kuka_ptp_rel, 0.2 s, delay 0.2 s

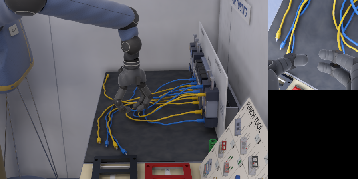R joints 123 49 -132 114 -70 11 116, 689 -374 110, -1 -5 -100, 84 54 -3, 21, tips 0 -22 158, 15 21 160, -15 21 160. Torso joints 648. Base. Camera 773 -1792 821, -5 91 -40, 100 4 -3

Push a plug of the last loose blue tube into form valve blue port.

PTP_REL {A1 -2.06, A2 4.24, A3 0.80, A4 -0.19, A5 -0.78, A6 -2.93, A7 -2.34}
GRIP(20.8)
